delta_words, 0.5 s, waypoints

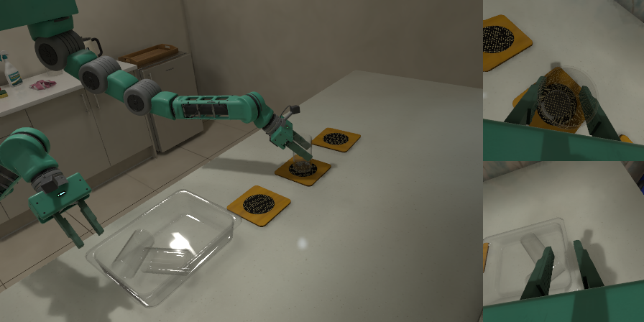R -368 516 566, 55 70 -46, -65 0 -76, 36. L 158 613 1011, 72 68 -7, -10 0 -99, 60. Base. Camera 1731, -5 53 85, 100 10 0

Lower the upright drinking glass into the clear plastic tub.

R right 0 L left 23 up 88 near 22 cw 2 close 10
